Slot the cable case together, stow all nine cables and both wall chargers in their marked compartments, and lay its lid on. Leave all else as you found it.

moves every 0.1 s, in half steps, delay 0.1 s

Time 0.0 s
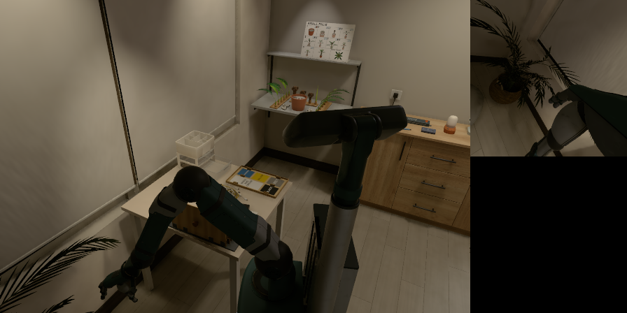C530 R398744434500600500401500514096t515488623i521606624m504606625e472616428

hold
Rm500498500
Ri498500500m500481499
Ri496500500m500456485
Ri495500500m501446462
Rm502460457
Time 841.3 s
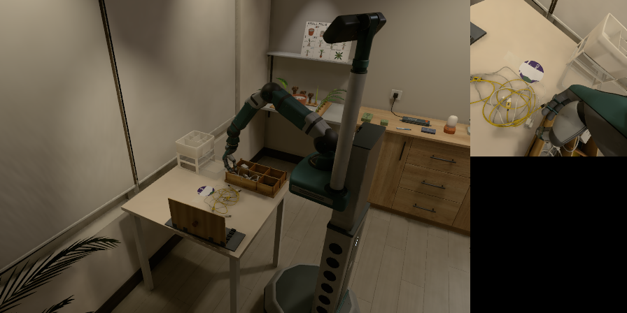C530 R498743644539586467435551555025t515527624i524567626m506567625e543617611

R493524512491578499500t500502500i500498500m500498500
R492532514489600498500t501506499i499497500m500498500
R491532511489604498500t501510498i499495499m500496499
R491530508492602498500t500498500i500501500m500500501
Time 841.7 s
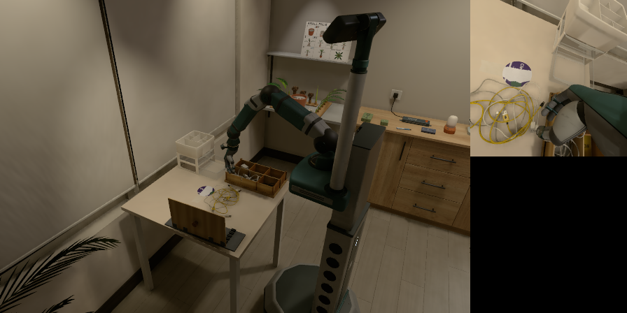C530 R496747645520583448465555576019t515531624i524564625m506565625e543621613

R492534507493602496500i501502500
R489542503493602496500t499493502i501503501m500502501
R488550497496594495500
R485558489498560496500
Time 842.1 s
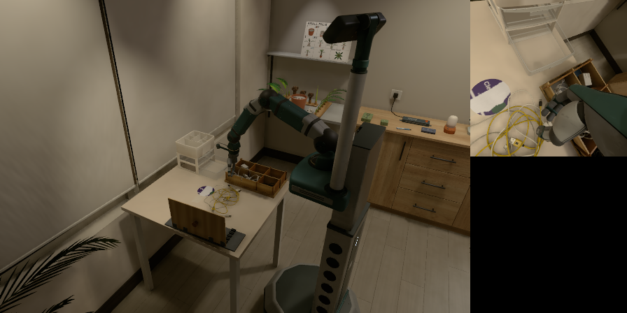C530 R493754646481580443525560576020t515530624i524564625m506565626e541627615

R484556484499524497500
R489538487
hold
R500500500
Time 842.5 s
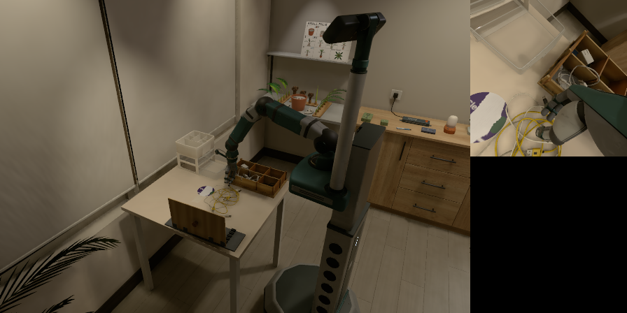C530 R489765644468580449545560566021t515529625i524565626m507565626e538635615

hold
R500502500
R498516496
R495530493
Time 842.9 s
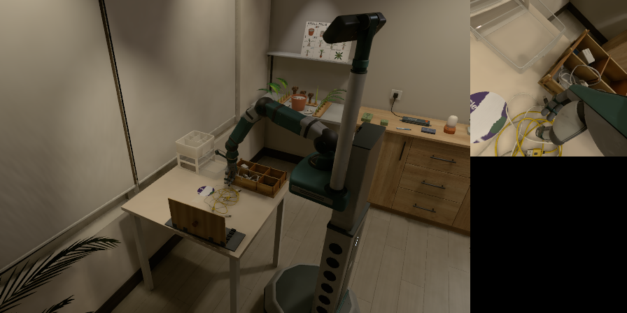C530 R489765644468580449545560566021t515529625i524565626m507565626e538636615

R493538492500498500500
R493538492
R493532489500496500500
R494524487
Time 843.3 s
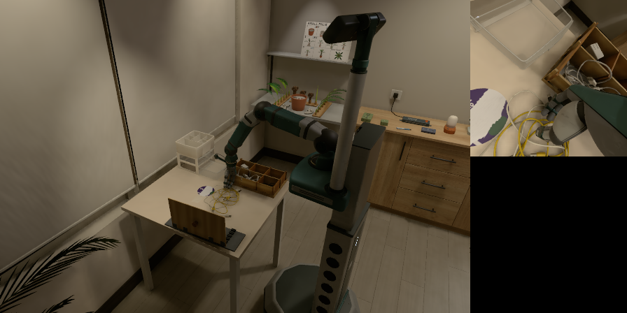C530 R488772642469580448545560566021t515529625i524565626m507565626e536642615

R496514491
hold
R500510496500500500500
Ri500503500m500503501
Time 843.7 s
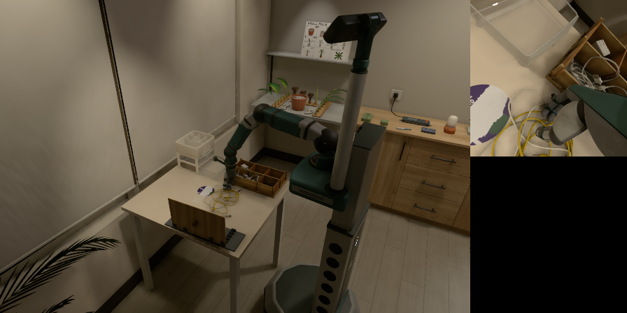C530 R487774641469580448543560567019t515529625i524563625m506562624e535644614

Rm500504501
Rt500507499i500497500m500498501
R500508496t500507500i500498501
Rt500506500i500498501m500497501
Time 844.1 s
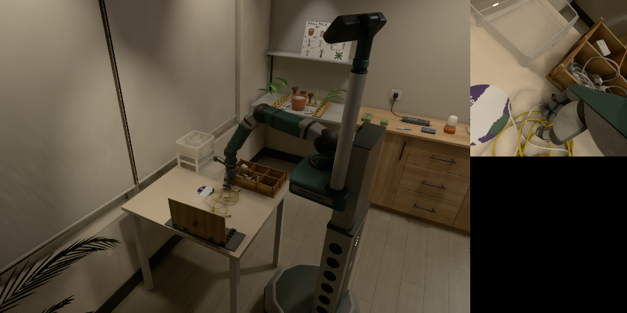C530 R487774641469580448543560567017t515530625i524562625m506561624e535644614

Rt500505500i500497501m500497501
Rt500505500i500496501m500497501
Rt500505500i500495500m500496501
Rt500505500i500494500m500496500
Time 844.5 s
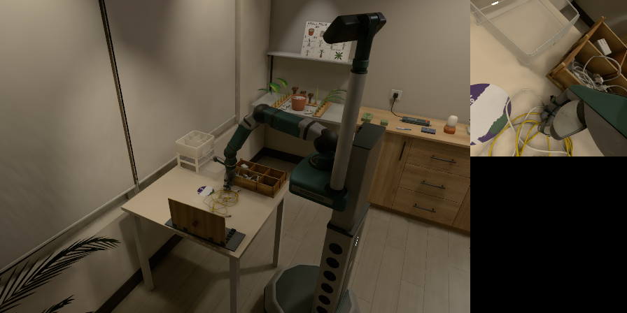C530 R487775641469580448543560567004t515538625i523557626m506556625e535644614

Rt500506500i500494500m500495500
Rt500506500i500494499m500495500
Rt500506499i500494498m500495500
Rt500505498m500498499
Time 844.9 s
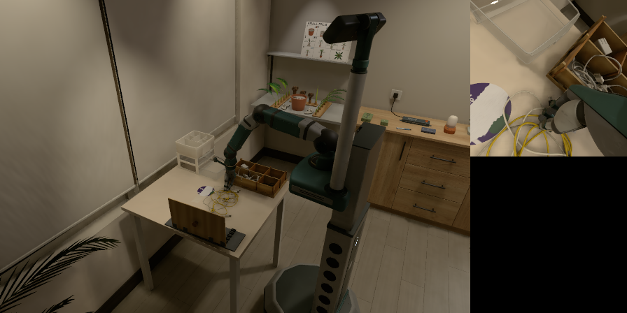C530 R487775640469580448543560567000t515542626i524550626m506550626e535644614

Rt501514496i498494498m500494497
Rt502521493i497492497m499491495
Rt503524491i497491496m499489495
hold
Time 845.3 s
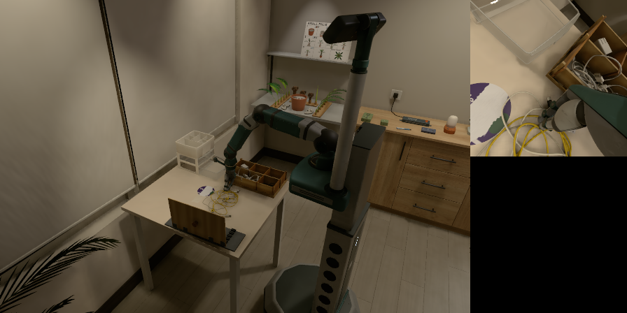C530 R487775640469580448543560567000t515543626i524548625m507549626e535644614

R500494500t502523491
R500488500
R500478500m497490494
R499468502
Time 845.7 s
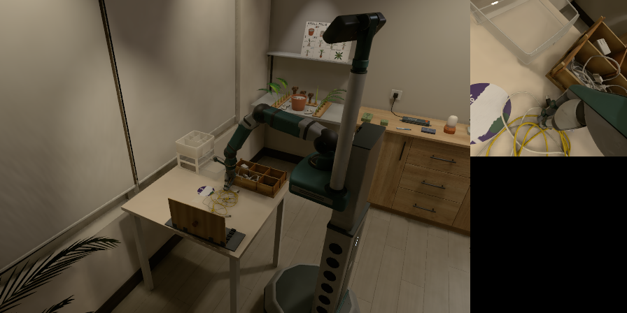C530 R487774640469580448543560567000t516544625i526548625m508549626e535643614

R500460500
R500458500t499502499i498501500m498502499
R500472500t499499499i499503501m498503500
R500488500m498502500
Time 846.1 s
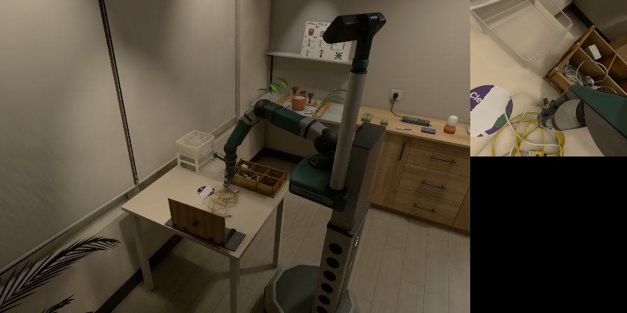C530 R487767640469580448543560567000t516543625i526549625m508549626e536637613

Rt500501498i499500500m499500500
Rt500502498i499499499
Rt501503498i499498499m500499499
R500500500500498500500t501505499i499498499m500498499
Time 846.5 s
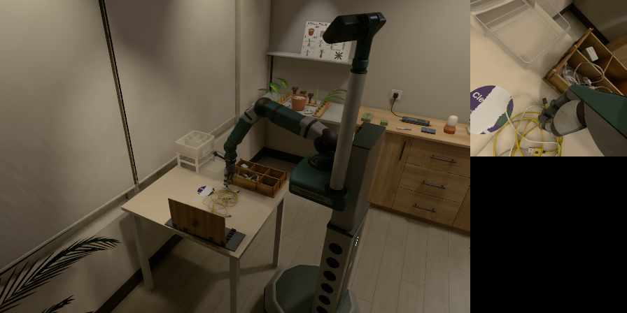C530 R487765640469580448543560567000t515542624i524551626m506551626e536635613

R492498491505472507500t501502500i499500500m500500499
R481492477514436515500t501496500i501505500m500505500
R472488468523412520500t500491500i500509500m500509500
R470488464527406521500t500490500i500507499m501509500
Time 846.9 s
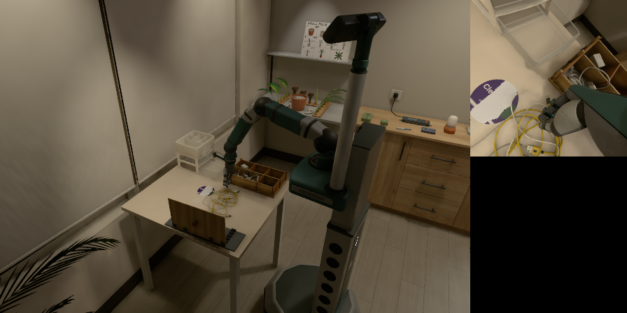C530 R485764637479581446518558580000t516541624i524553625m506554625e535632611

R473488463529406517500i500506500
R474488462533406515500i500503500
R473488459537408512500
R472488456540408511500
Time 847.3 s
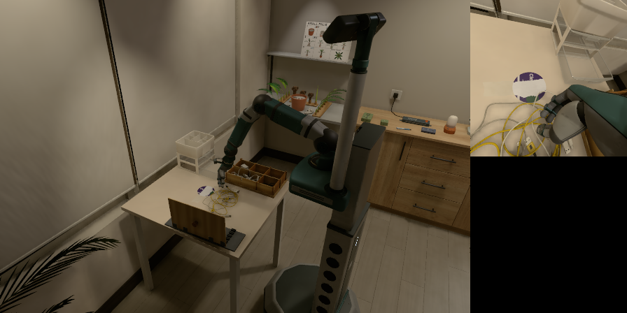C530 R481763631500590456463541583013t515533624i524560625m507561625e534629606

R475488455543410509500
R476490454546412508500
R478498455549414508500
R478510457552418507500
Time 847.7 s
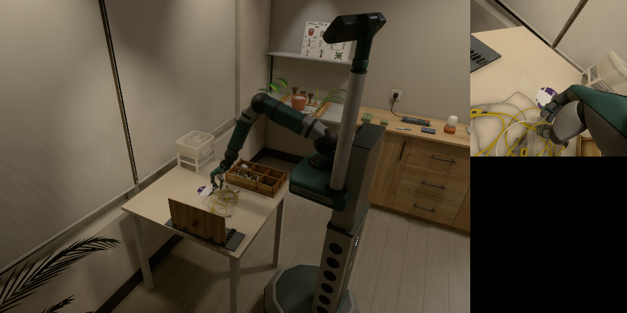C530 R476760623512599495411512545014t516532624i524561625m507561625e530625598

R487532471539442504500
R494552490520472502500
R500546500
R500524500
